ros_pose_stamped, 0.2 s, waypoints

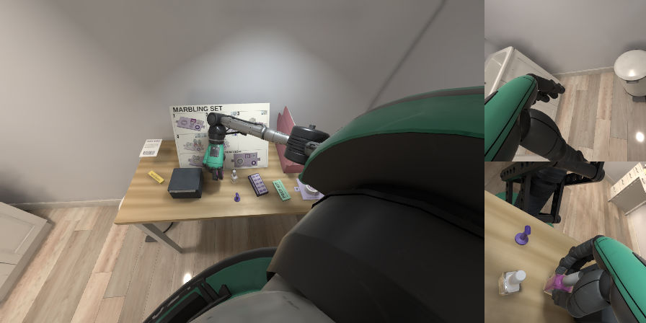R 437 -235 77, 1 0 -100, -69 72 -1, 18, tips 15 30 124, 24 62 125, 6 64 125, -10 43 56, -22 42 51. L 429 447 302, 0 0 -100, -100 0 0, 96, tips 15 12 123, 21 -106 124, 4 -106 125, -13 -107 122, -28 -104 102. Base. Head -39 49. Camera 79 -49 639, 48 -42 -77, -63 -78 3
right_pose: {position: {x: 0.4368, y: -0.2353, z: 0.0771}, orientation: {x: -0.372, y: 0.928, z: -0.003, w: 0.002}}
right_gripper: {position: 0.0182}
right_thumb: {thumb_x: 0.0154, thumb_y: 0.0299, thumb_z: 0.1240}
right_index: {index_x: 0.0241, index_y: 0.0625, index_z: 0.1253}
right_middle: {middle_x: 0.0063, middle_y: 0.0637, middle_z: 0.1250}
right_ring: {ring_x: -0.0102, ring_y: 0.0425, ring_z: 0.0559}
right_little: {little_x: -0.0220, little_y: 0.0418, little_z: 0.0510}
left_pose: {position: {x: 0.4294, y: 0.4468, z: 0.3024}, orientation: {x: 0.707, y: -0.707, z: 0.000, w: 0.001}}
left_gripper: {position: 0.0960}
left_thumb: {thumb_x: 0.0150, thumb_y: 0.0120, thumb_z: 0.1231}
left_index: {index_x: 0.0211, index_y: -0.1057, index_z: 0.1242}
left_middle: {middle_x: 0.0040, middle_y: -0.1062, middle_z: 0.1253}
left_ring: {ring_x: -0.0126, ring_y: -0.1069, ring_z: 0.1215}
left_little: {little_x: -0.0282, little_y: -0.1044, little_z: 0.1022}
base: {forward: 0.0000, left: 0.0000, turn_left: 0.000}
head: {pan: -0.679, tilt: 0.848}

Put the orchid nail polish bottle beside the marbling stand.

right_pose: {position: {x: 0.4280, y: -0.2308, z: 0.0880}, orientation: {x: -0.289, y: 0.957, z: -0.001, w: 0.001}}
right_gripper: {position: 0.0033}
right_thumb: {thumb_x: 0.0172, thumb_y: 0.0467, thumb_z: 0.1190}
right_index: {index_x: 0.0227, index_y: 0.0536, index_z: 0.1225}
right_middle: {middle_x: 0.0058, middle_y: 0.0558, middle_z: 0.1220}
right_ring: {ring_x: -0.0104, ring_y: 0.0426, ring_z: 0.0558}
right_little: {little_x: -0.0215, little_y: 0.0417, little_z: 0.0511}
left_pose: {position: {x: 0.4291, y: 0.4468, z: 0.3026}, orientation: {x: 0.707, y: -0.707, z: 0.000, w: 0.001}}
